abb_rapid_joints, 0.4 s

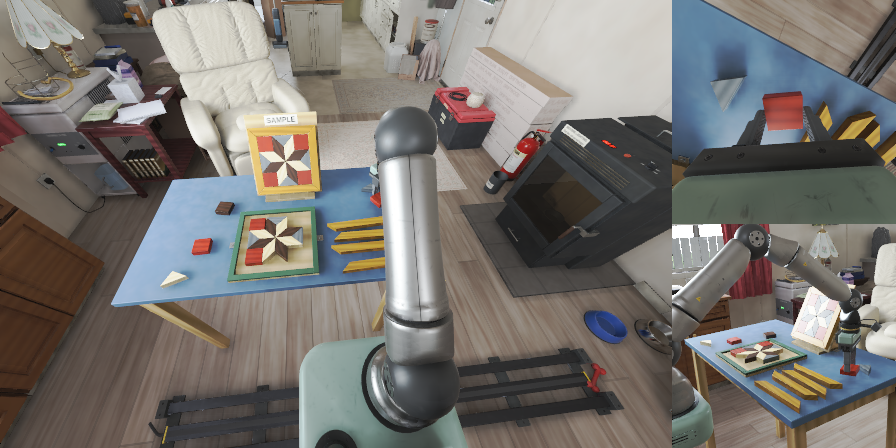R joints -2 45 -16 86 15 51 41, 625 -92 59, 0 0 -100, -87 -49 0, 54. Torso joints 464. Base. Camera 8 142 689, 62 -6 -78, -10 -99 0
MoveAbsJ [-1.7,44.8,-16.2,86.0,14.8,51.0,41.0], vmax, fine, tool0;
g_MoveTo 53.6;
Set_torso [464.3];
Set_base [0.0,0.0,0.0];

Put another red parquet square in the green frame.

MoveAbsJ [-14.0,40.2,-18.8,91.7,15.8,50.7,58.7], vmax, fine, tool0;
g_MoveTo 50.1;
Set_base [0.0,0.3,0.0];
